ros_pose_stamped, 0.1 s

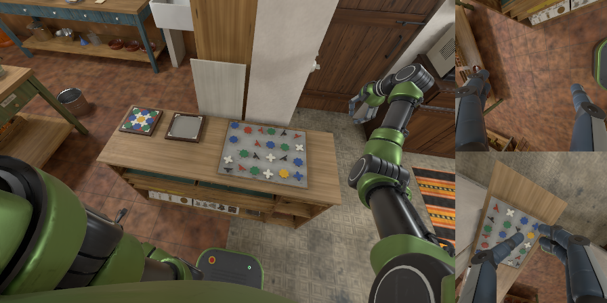R 735 -426 1223, -2 -1 -100, -85 -53 2, 23, tips 0 -20 145, 12 19 147, -12 19 147. L 164 490 993, 14 42 -90, -28 -85 -44, 126, tips 0 75 145, 12 -74 147, -12 -74 147. Base. Head 10 58. Camera 95 6 1826, 53 9 -84, 17 -99 0
right_pose: {position: {x: 0.7353, y: -0.4258, z: 1.2233}, orientation: {x: 0.875, y: -0.483, z: -0.005, w: 0.008}}
right_gripper: {position: 0.0226}
right_thumb: {thumb_x: 0.0000, thumb_y: -0.0202, thumb_z: 0.1451}
right_index: {index_x: 0.0115, index_y: 0.0195, index_z: 0.1467}
right_middle: {middle_x: -0.0115, middle_y: 0.0195, middle_z: 0.1467}
left_pose: {position: {x: 0.1636, y: 0.4897, z: 0.9927}, orientation: {x: -0.962, y: 0.154, z: -0.037, w: 0.223}}
left_gripper: {position: 0.1261}
left_thumb: {thumb_x: 0.0000, thumb_y: 0.0752, thumb_z: 0.1454}
left_index: {index_x: 0.0115, index_y: -0.0741, index_z: 0.1465}
left_middle: {middle_x: -0.0115, middle_y: -0.0741, middle_z: 0.1465}
base: {forward: 0.0000, left: 0.0000, turn_left: 0.000}
head: {pan: 0.173, tilt: 1.008}

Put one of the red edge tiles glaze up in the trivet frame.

right_pose: {position: {x: 0.7364, y: -0.4243, z: 1.2233}, orientation: {x: 0.875, y: -0.483, z: -0.005, w: 0.009}}
right_gripper: {position: 0.0230}
right_thumb: {thumb_x: 0.0000, thumb_y: -0.0205, thumb_z: 0.1452}
right_index: {index_x: 0.0115, index_y: 0.0191, index_z: 0.1461}
right_middle: {middle_x: -0.0115, middle_y: 0.0191, middle_z: 0.1461}
left_pose: {position: {x: 0.1647, y: 0.4912, z: 0.9918}, orientation: {x: -0.962, y: 0.155, z: -0.037, w: 0.223}}
base: {forward: 0.0248, left: 0.0203, turn_left: -0.002}
